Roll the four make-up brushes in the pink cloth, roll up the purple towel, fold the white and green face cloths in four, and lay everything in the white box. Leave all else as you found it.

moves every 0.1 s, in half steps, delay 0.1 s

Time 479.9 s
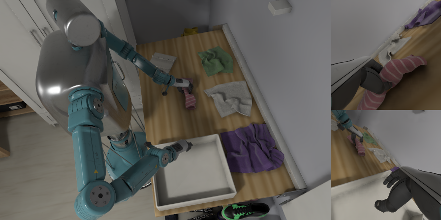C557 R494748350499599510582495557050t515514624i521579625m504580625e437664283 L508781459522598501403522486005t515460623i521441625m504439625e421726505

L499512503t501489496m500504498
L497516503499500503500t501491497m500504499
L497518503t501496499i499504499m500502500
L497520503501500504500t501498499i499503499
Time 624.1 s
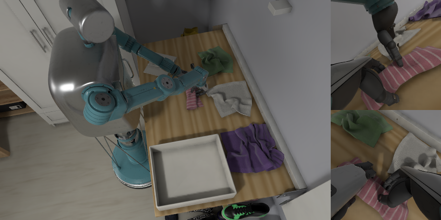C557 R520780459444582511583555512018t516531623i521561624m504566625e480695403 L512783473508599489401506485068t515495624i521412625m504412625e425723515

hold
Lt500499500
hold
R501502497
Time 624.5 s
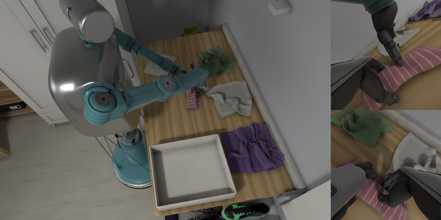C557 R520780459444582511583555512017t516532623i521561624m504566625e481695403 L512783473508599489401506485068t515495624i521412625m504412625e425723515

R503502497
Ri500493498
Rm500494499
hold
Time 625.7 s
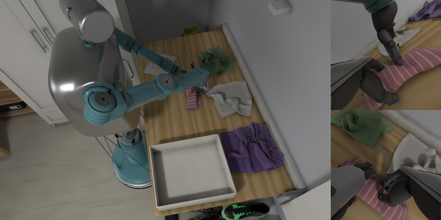C557 R520779458444582511583555511015t516532624i521561625m504563625e480694404 L512783473508599489401506485068t515495624i521412625m504412625e425723515

hold
Lt500501500
Lt500499500
Li500501500m500501500
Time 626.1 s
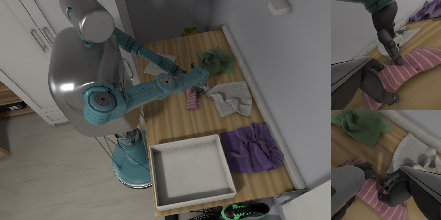C557 R520779458444582511583555511015t516532624i521561625m504563625e480694404 L512783473508599489401506485067t515494624i521412625m504412625e425723515

L502500499t500497500i500503500m500503500
L504500501t500496500i500502500m500501500
L504500501499498498500t500492500i499504500m500503500
L504500501t500489500i499506500m500504500
L504500501501500497500t500499500i500502500m500502500
L507500502t499500500i500501500
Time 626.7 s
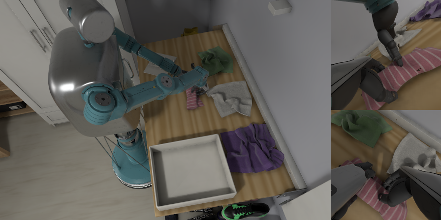C557 R520779458444582511583555511015t516532624i521561625m504563625e480694404 L513783473509599489401508485053t515485624i521418625m504416625e425723515

L507500502t500496500i500503500m500503500
Lt500490499i500507499m500504499
L504500501t501489499m500504499
L505500502499500498500t501490499i500506500m500504500
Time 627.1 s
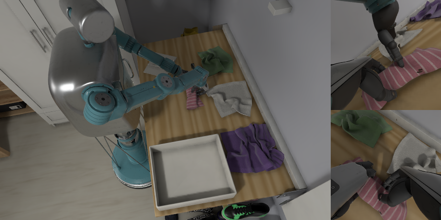C557 R520779458444582511583554511015t516532623i521561625m504563625e480694404 L514783473510599490401508485047t515483624i521422625m504419625e426723515

L507500502t501490499i500505500m500504500
L507500502i500505500m500504500
Li500506499m500505499
L504502501t501489498
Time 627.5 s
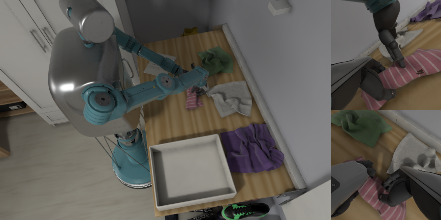C557 R521779458445582511583554511015t516532623i521562625m504563625e480694404 L515783473511599489402509485046t514483624i521424625m504420625e426723515

L504502501499498498500
Lm500504500
L500502500500500500500t501492499i500505500m500504500
hold
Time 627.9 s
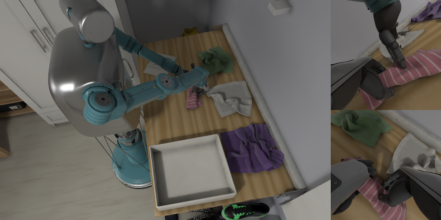C557 R521779458444582511583554511015t516533623i521562625m504563624e480694404 L516783473512599489402510484035t515475623i521427625m504424625e426724514

hold
L500500500t501497500m500503500
Lt500499500m500502500
Lt500500501i500502500
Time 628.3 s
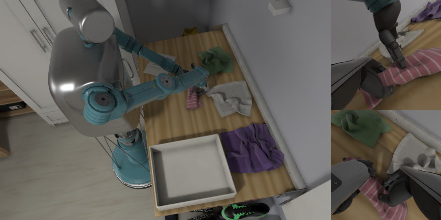C557 R521779458444582511583554511015t516533623i521562625m504562624e480694404 L516783473511599489402509485031t515473623i521428625m504426625e426723514

Li500501500
Lt500501500
hold
hold
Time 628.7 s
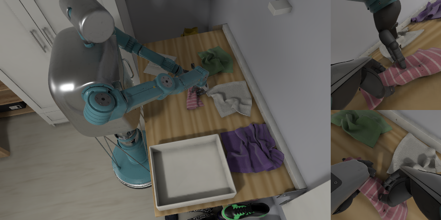C557 R521779458444582511583555511015t516533623i521562625m504562624e480694404 L516783473511599489402509485032t515475624i521428625m504426625e426723514

R502500499t501514496i499492497e504504492
R500502500t500507498i500496499m500499500e512508481
R497504499t500496501i500504501m500504501e507508485 Lm500501500
Rt499493501i500506501m500506501e494498506
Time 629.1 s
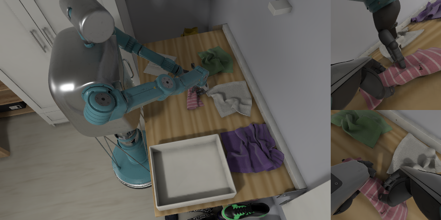C557 R521779458445583511583554511015t516532624i521562625m504563624e481695402 L516783473511599489402509485033t515475624i521429625m504427625e426724514

R499502498t499491501i500508501m500507501
R501498502t499492500i500507500m500505500 Lt500500501
R504496499t500496500i500504500m500503500
R504496501t500496500i500504500m500504500
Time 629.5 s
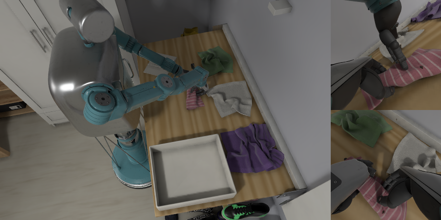C557 R521779458444582511583555511033t515523624i521571625m504570625e480694404 L516783473511599489402509485033t515476624i521429625m504427625e426723514

R511494502501500496500i500503500e514502485
R514492503505500490500t500495500i500505500m500505500e539512442 Lm500501500
R509492495508498487500
R503488490510498481500t500495500i500504500m500505500
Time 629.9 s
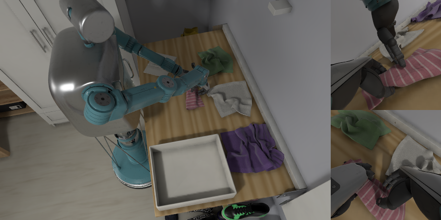C557 R523778458450585513586549513042t515519624i521575626m504575625e487696394 L516783473511599489402509485032t515476625i521429625m504427625e426724514

R500486489508498482500i500503500
R497484492507498483500
R498480488505500483500t500498500i500502500
R498474482505500485500m500501500
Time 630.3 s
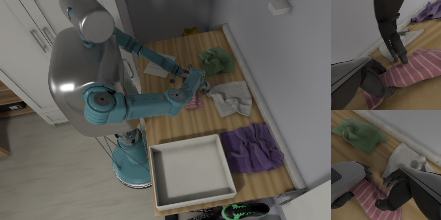C557 R523775457460590517591538516048t515516624i521578626m504578625e493696380 L516783473511599489402509485032t515476625i521429625m504428625e426724514

R496472476503500486500
R495472474503500486500
R496474472503500484500
R496478465500500483500
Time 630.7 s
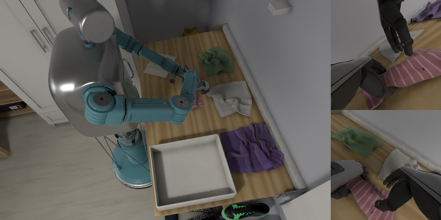C557 R523769451472594520595525517049t515515624i521579626m504579625e497693369 L516783473511599489402509485032t515476625i521429625m504428625e426724514

R491480458500500481500t501501500i500499500m500499500
R489482453500500481500
R487482445500500481500t501503500
R482484438499502479500t500507499i500496499m500498499
